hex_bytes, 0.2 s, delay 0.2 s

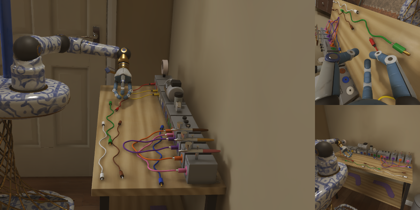R -132 602 1706, 6 64 -77, -4 77 64, 23, tips 0 -32 147, 12 7 147, -12 7 147. Base. Camera 660, 2 35 94, 100 -6 0

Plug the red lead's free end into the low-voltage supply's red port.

83B7D486780583284BD68800800800800800800800800800800800800
